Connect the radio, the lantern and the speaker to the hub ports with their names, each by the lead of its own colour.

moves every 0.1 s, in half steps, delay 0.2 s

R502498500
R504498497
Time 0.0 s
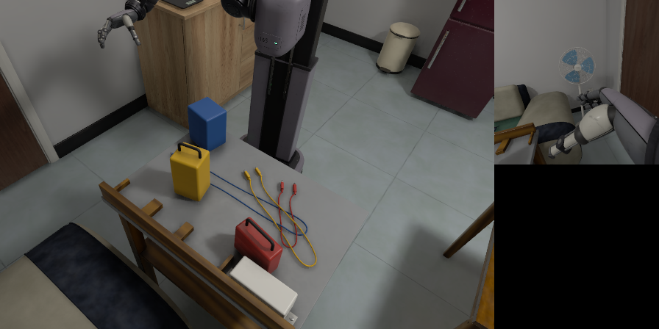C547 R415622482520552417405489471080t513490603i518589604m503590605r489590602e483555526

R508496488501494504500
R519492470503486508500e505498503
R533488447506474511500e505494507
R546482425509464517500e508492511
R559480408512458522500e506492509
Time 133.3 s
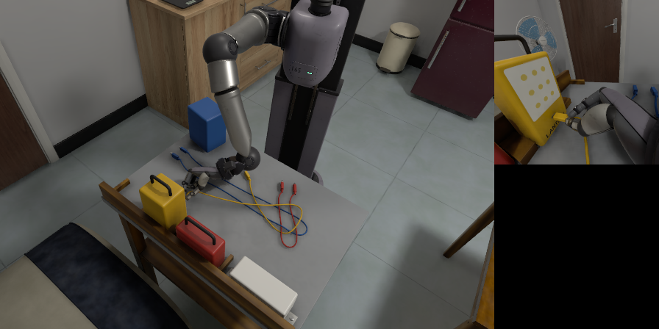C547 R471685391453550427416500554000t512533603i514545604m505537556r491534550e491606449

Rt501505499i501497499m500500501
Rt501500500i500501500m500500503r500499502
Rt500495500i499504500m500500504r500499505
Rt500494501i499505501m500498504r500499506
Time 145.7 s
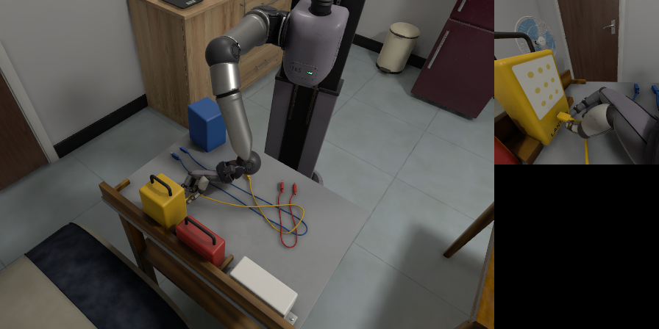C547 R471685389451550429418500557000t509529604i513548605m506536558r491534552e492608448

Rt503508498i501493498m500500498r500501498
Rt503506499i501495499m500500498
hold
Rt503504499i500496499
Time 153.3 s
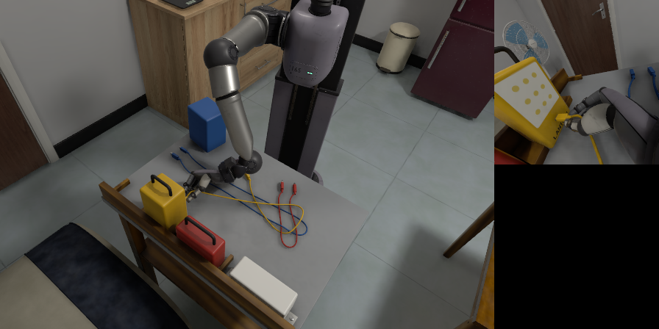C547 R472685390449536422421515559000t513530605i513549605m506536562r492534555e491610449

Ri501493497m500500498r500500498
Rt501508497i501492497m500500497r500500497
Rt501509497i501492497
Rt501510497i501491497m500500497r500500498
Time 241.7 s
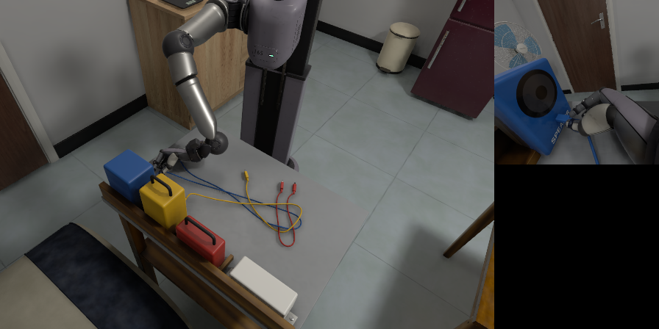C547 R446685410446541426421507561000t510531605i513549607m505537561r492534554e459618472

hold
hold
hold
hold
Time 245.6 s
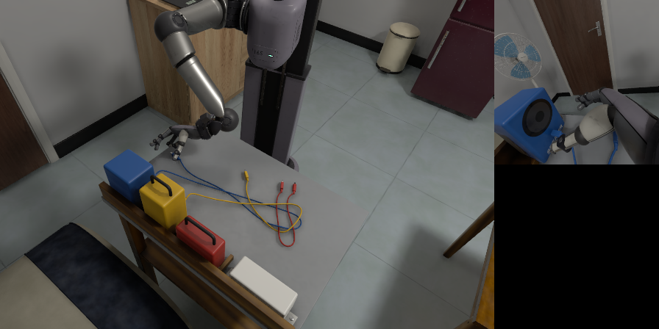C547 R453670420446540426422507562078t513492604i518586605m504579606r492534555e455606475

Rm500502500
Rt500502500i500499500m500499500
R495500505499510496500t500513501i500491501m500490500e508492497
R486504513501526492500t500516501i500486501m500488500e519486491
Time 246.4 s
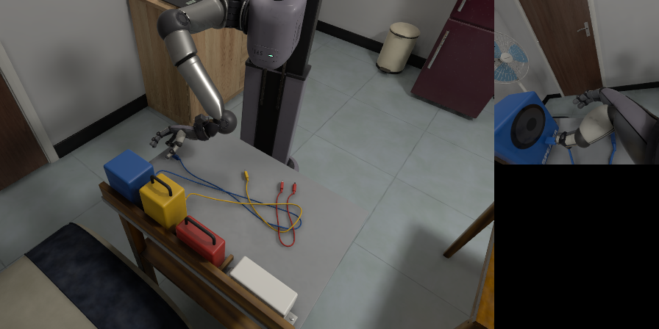C547 R449671422437544437433510574056t513506604i520574605m505576605r492534555e457604474

R490518538508574466500t500512500i500488500m500488500e505512495
R500518536508572464500t500510500i500487500m500488500e504510497
R512516532507570460500t500509500i500487500m500488500e498516498
R521514527507568456500t500502499i499497499m500498499
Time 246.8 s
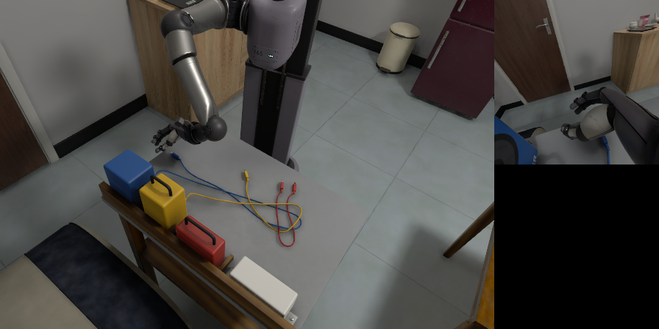C547 R446675429425558468471515595025t512522604i520559606m505560605r492534555e460604473

R526512522506566452500t502516495i498492497m500492497r500500499
R531508517506564450500t500502500i500498500m500498500r500500501e490524502
R536502508505562446500t501512496i499492498m500493498r500500499e492524501
R541496501503560445500t503521489i498487495m499489495r500500497e490524504
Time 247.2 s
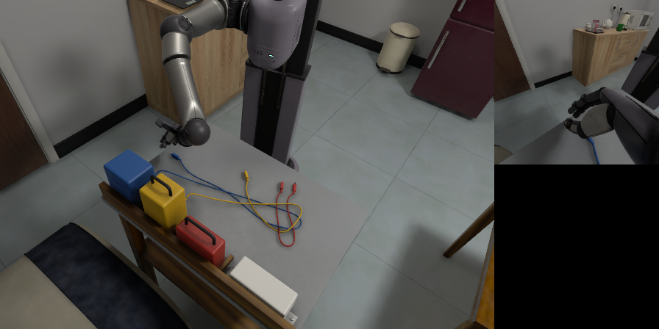C547 R449678435436577499514513598003t513534602i519548604m505550604r492534555e459607473

R539496493499556447500t500499500i501500500m500499500r500499500
R535500490498550452500t500497502i501500501m500502502r500500498
R527508489497538460500t500490504i501504501m501505503r500500502
R519520493497526472500t500500501i500499499m500499500r500500501
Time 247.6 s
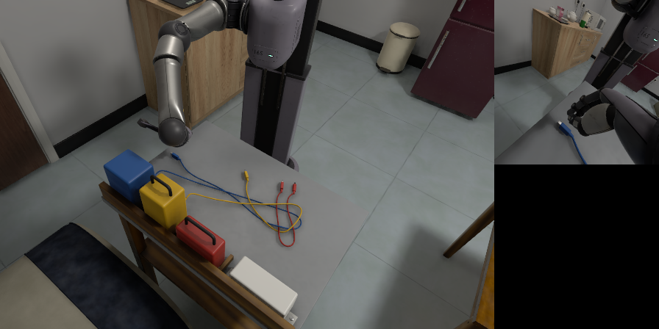C547 R456678435466592518549501587000t513538601i519546604m505546603r492533554e457611473

R511520496499514484500t500496502i500502501m500501501r500500502
R506514499i500501501
hold
hold
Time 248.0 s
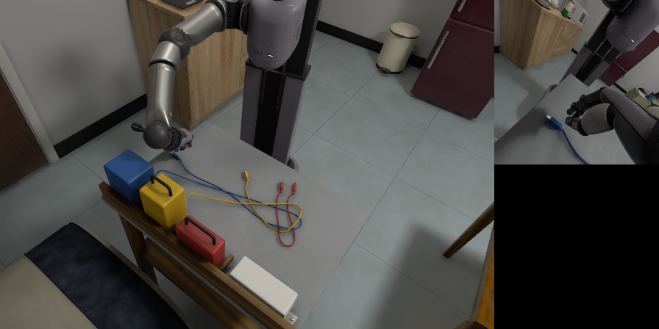C547 R460682434485597521561493579002t513533604i520548605m505548605r492534555e457617474

Rt500499500
hold
Rt499492500
Rt498486500
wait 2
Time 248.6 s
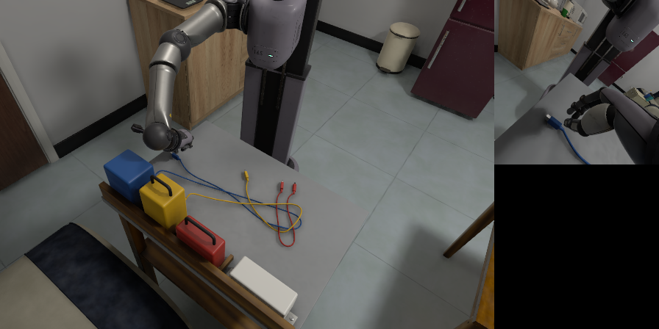C547 R460682434485597521562493578007t513529605i520548605m505549605r492534555e457618473

hold
hold
hold
hold
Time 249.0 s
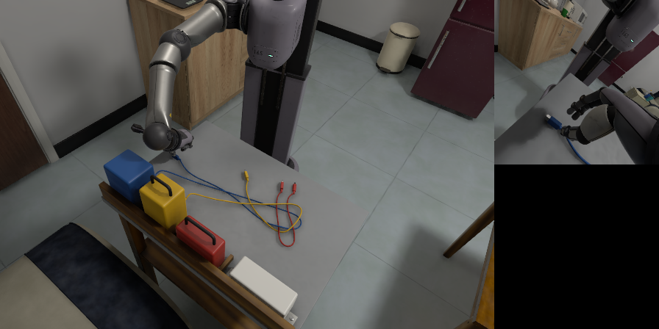C547 R460682434485597521562493578019t511517605i520548605m505549605r492534555e457618473

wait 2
R499508506498502500500
R494518511
R492526514
R492530512500502500500
R495532509500502500500
R497532505
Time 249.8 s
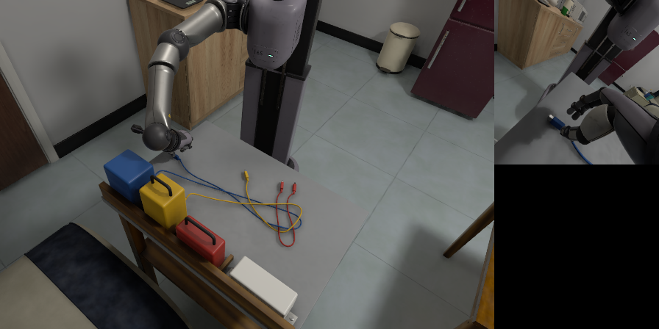C547 R459684435485597520562493578019t511517605i520548605m505549605r492534555e456618474

R498524498
R497516496
hold
hold
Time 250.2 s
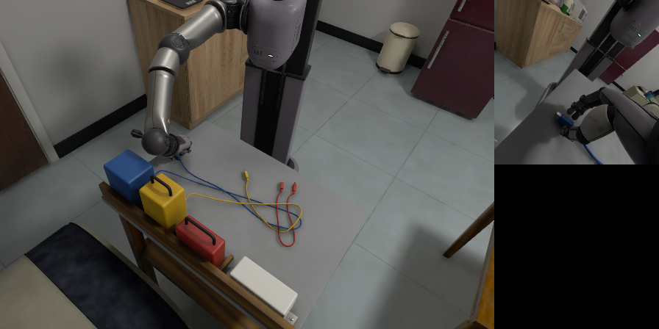C547 R458690436486597520563493577019t511517605i520548605m505549605r492534555e456622474

R502500500
Rt501500500
Rt501499499
hold
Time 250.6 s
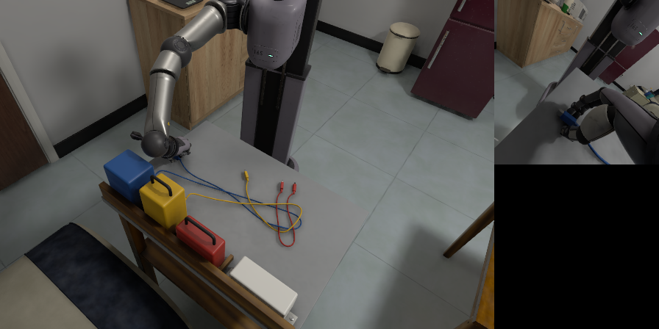C547 R458691435485597520563493577019t511517605i520548605m505549605r492534555e457623474

Rt501498499
Rt501510501
Rt501518500
Rt501519499
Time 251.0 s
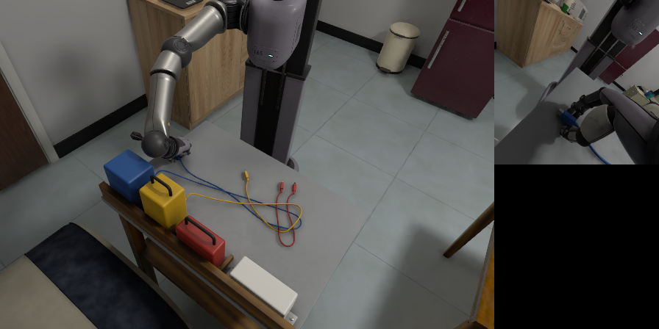C547 R458691435485597520563493577019t512516604i520548605m505549605r492534555e458623474

Rt502521496
Rt503520494
Rt504526489
Ri499495499m500496499
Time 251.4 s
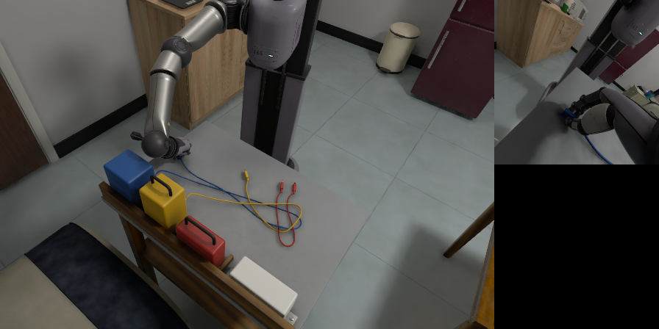C547 R458691435485597520563493577004t513534604i520551606m505550606r492534555e458623474

Rt503521490i499492498m500494498
Rt502517491i498490497m500492497
Rt501517492
hold
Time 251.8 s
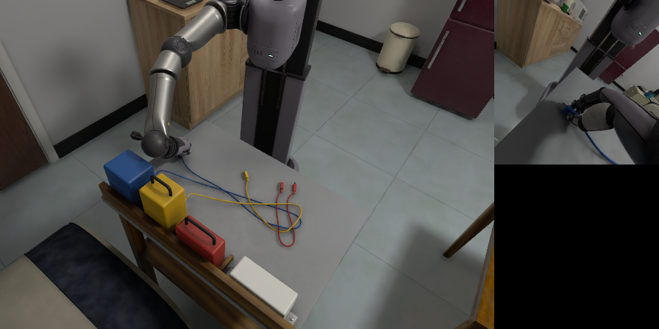C547 R458691435486597520563493577003t515539603i521555607m506554607r492534555e458623474

hold
R500490502
R500480502
R500460502
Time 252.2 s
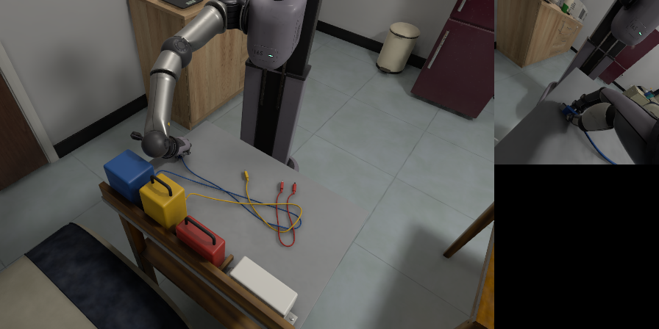C547 R458691435486597520563493577003t515539604i520555607m506553607r492534555e458623474

R502446502
R502438500
R502442502
R502460502
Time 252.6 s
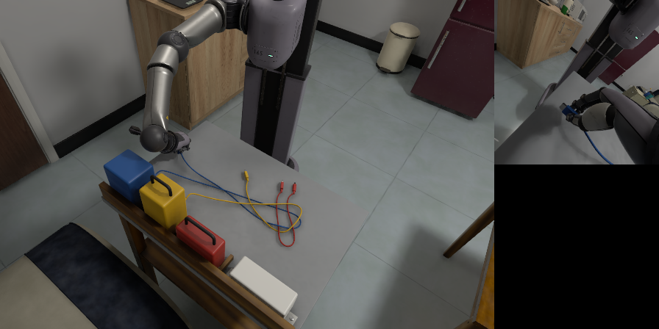C547 R458685435485597520563493577003t515539603i520555607m506554607r492534555e455619474

hold
hold
hold
R502498500
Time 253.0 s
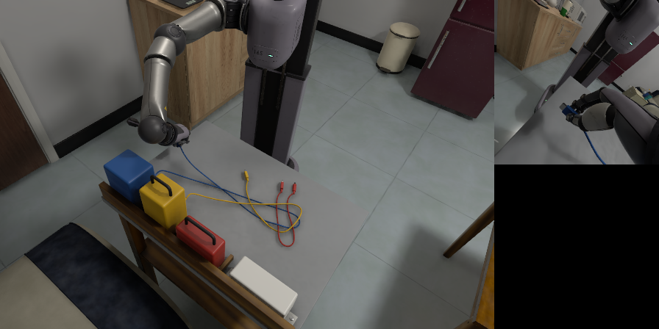C547 R458679435485597520563493577003t515539603i520555607m506554607r492534555e453615476

hold
hold
hold
Rt500509494i497490498m497490498
Rm497489498
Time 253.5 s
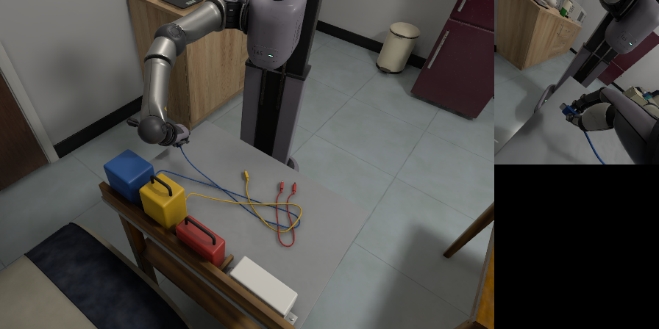C547 R458679435485597520563493577003t515539603i520555607m506554607r492534555e454615475

hold
Ri499492499m500493498
Rt500512494
Rt500511493i499492498m500494498
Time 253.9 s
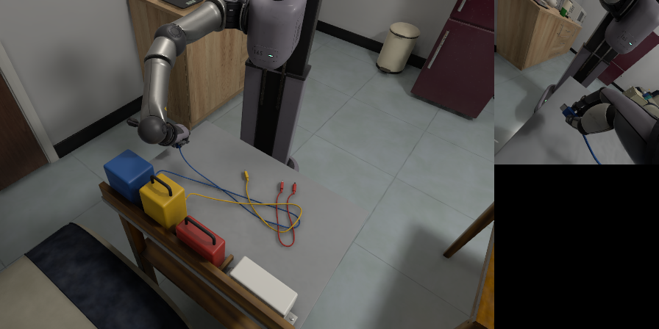C547 R458679435485597520563493577003t514536603i518553607m502549607r492534555e454615475

Rt500510494
hold
hold
hold
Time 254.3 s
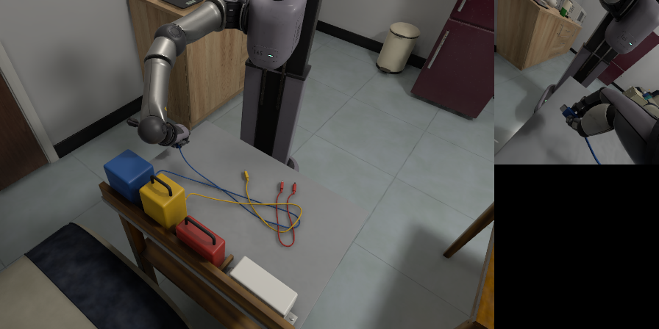C547 R458679435485597520563493577003t513535602i517552607m501549607r492534555e454615475

B501504500
B503512500
B506521500
B509530500
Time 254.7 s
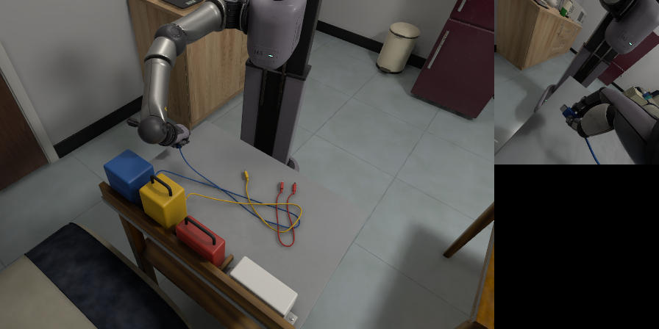C547 R458679435486597520563493577003t513535602i517552607m501548607r492534555e454615475

B511538500
B513546499
B515552499
B516558500
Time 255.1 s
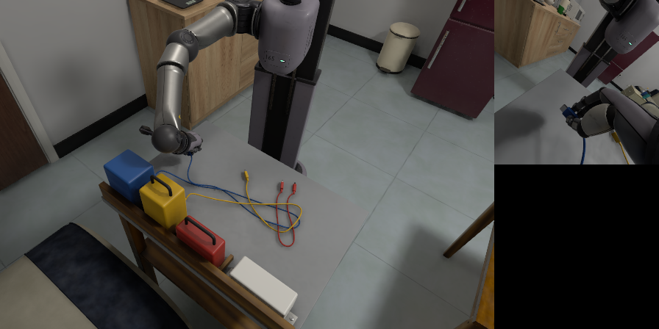C547 R469679426485597520563493577003t513535602i517552607m501548607r492534555e464615468

B517563500
B518566499
B520569499
B520570500
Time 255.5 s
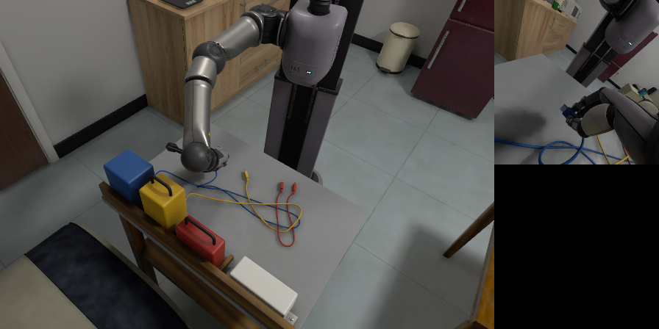C547 R490679411485597520563493577003t513535602i517552607m501548607r492534555e483615453

B520570500
B519569499
B519567499
B518564500
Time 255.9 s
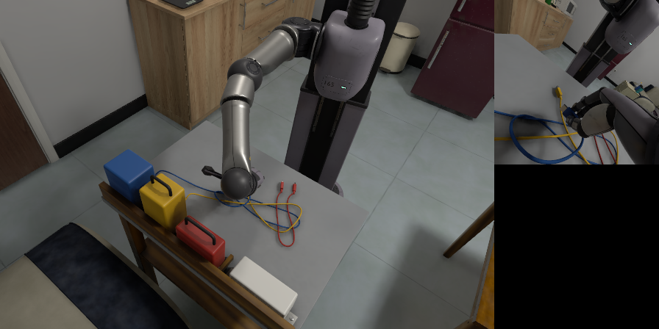C547 R514679393485597520563493577003t513535602i517552607m501548607r492534555e507615436

B517559500
B515554499
B513547499
B511540500
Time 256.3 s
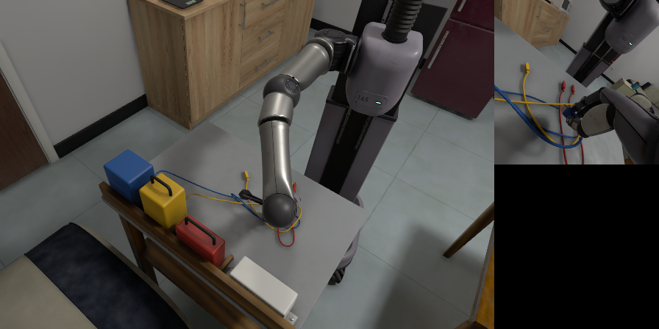C547 R536679377485597520563493577003t513535602i517552607m501548607r492534555e529615419

B509532500
B507524500
B505515500
B502507500
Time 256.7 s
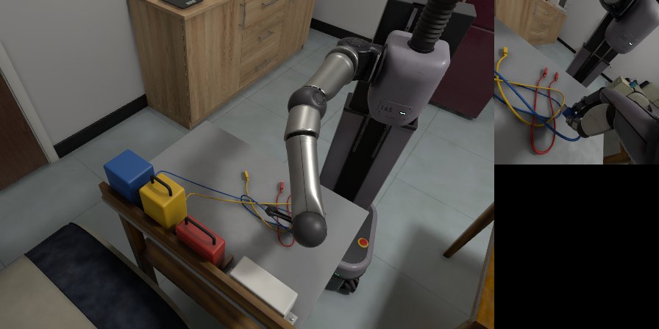C547 R549679367485597520563493577003t513535602i517552607m501548607r492534555e544615408

hold
hold
hold
hold
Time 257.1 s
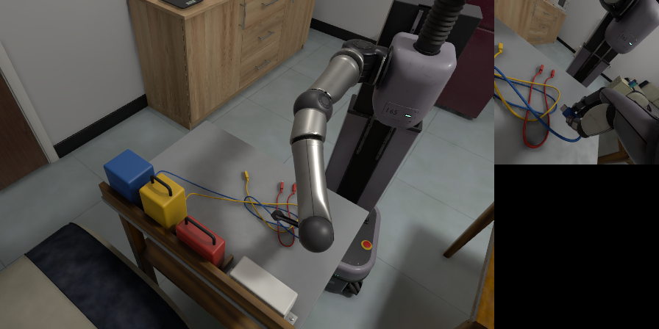C547 R551679366485597520563493577003t513535602i517552607m501548607r492534555e547615406

hold
hold
hold
R486474502486488498500
R470450501473476495500
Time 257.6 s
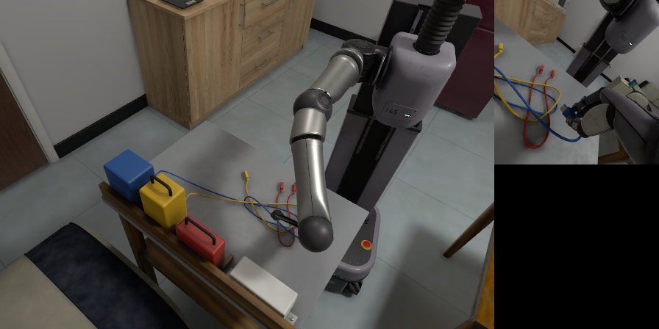C547 R551679366486597520563493577003t513535602i517552607m501548607r492534555e547615406

R453422500456464491500
R447414501447454489500
R451424496441448490500
R460444493441444490500
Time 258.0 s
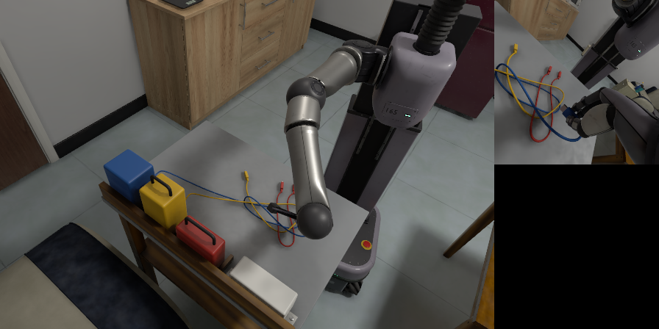C547 R547672365487599506555502584003t513535602i517552607m501548607r492534555e541608411

R474468488441442490500
R485486484442440492500
R497496482440440494500
R505500481440440494500
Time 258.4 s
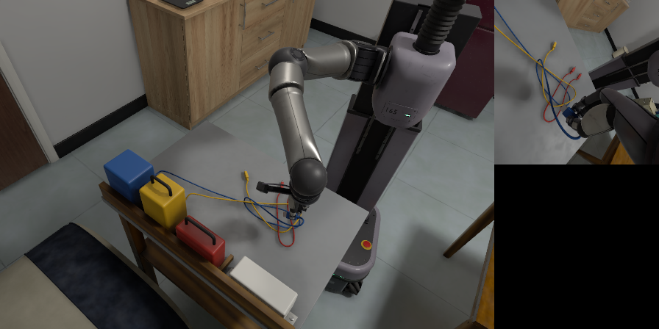C547 R539662363497595470528530591003t513535602i517552607m501548607r492534555e530599425

R515504481440442496500
R523510482440442496500
R531526482441442498500
R540542483439442500500
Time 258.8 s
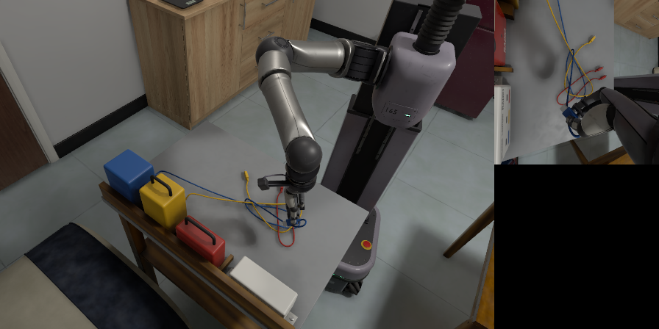C547 R540662358516579441498560580003t513535602i517552607m501548607r492534555e523599436

R546562486437444501500
R549576489438446503500
R547578490440450502500
R538572487446458503500
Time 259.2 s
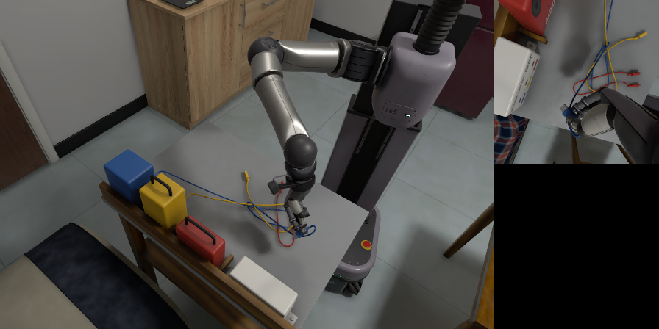C547 R546667355539555426476583550003t513535602i517552607m501548607r492534555e519605445

R518560475460470503500
R495550460474480502500
R477540451
R472530454
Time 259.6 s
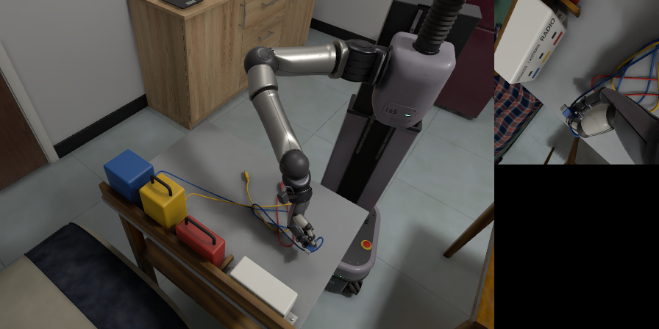C547 R553678352558532425466593514003t513535602i517552607m501548607r492534555e518613448

R478518469498500500500
hold
hold
R502498500
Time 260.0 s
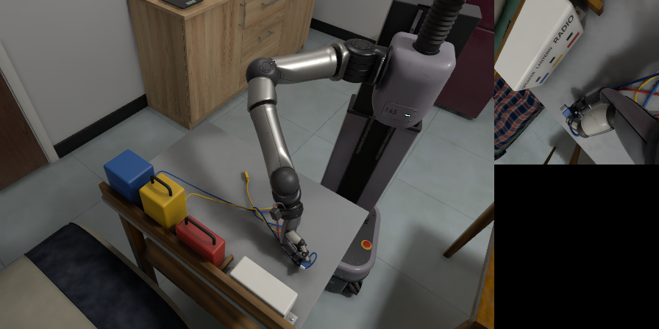C547 R549684345561528426465593507003t513535602i517552607m501548607r492534555e520618442

hold
hold
hold
R494498487503500504500
R485498474505498507500
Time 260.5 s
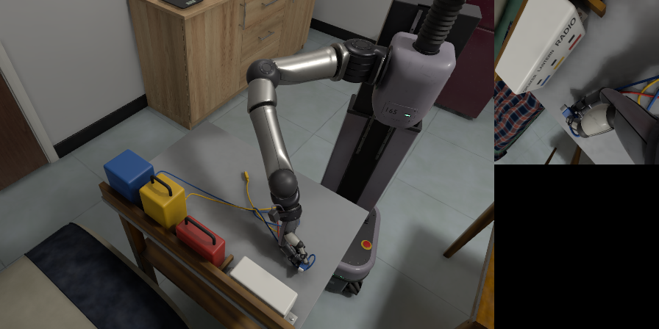C547 R549685344561528426465593507003t513535602i517552607m501548607r492534555e520618442

R477496461508498511500
R474496458508498513500
R473496460506498509500
R475496464
